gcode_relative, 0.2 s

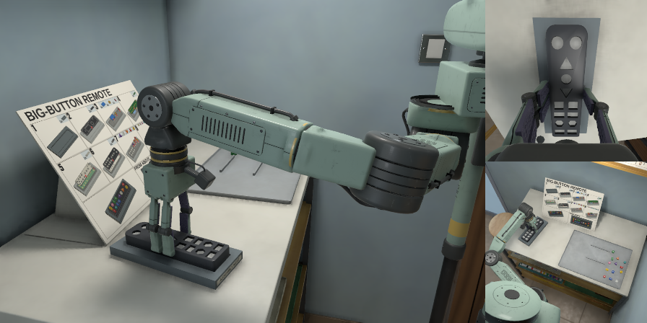R 711 267 47, 0 0 -100, -23 -97 0, 57. Camera 444 845 419, 22 -92 -34, -97 -23 0

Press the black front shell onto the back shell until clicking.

G91 G1 X0.0 Y-0.1 Z9.9 A0.1 B0.0 C-0.1 S67.6
